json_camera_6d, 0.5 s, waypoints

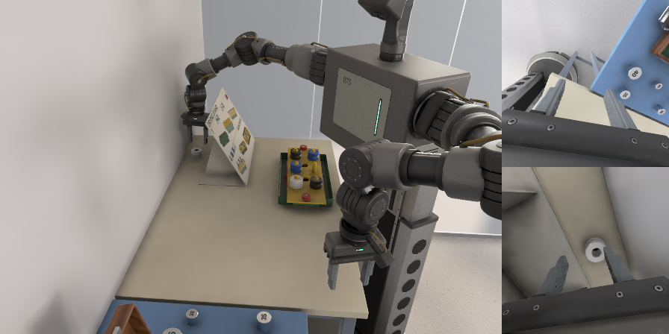R -227 -116 1711, -2 89 45, -97 -12 20, 57. L 208 242 845, 0 87 50, -99 8 -14, 62. Base. Camera 838, 0 -87 -49
{"right": {"position": [-0.227, -0.116, 1.711], "rotation": [-0.237, 0.433, -0.870, -0.971, -0.122, 0.204], "gripper": 0.057}, "left": {"position": [0.208, 0.242, 0.845], "rotation": [0.164, 0.490, -0.856, -0.987, 0.081, -0.142], "gripper": 0.062}, "base": [0.000, 0.000, 0.000]}

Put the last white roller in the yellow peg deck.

{"right": {"position": [-0.225, -0.124, 1.730], "rotation": [-0.238, 0.435, -0.868, -0.971, -0.123, 0.204], "gripper": 0.057}, "left": {"position": [0.208, 0.242, 0.845], "rotation": [0.163, 0.490, -0.856, -0.987, 0.081, -0.142], "gripper": 0.062}, "base": [0.000, 0.000, 0.001]}
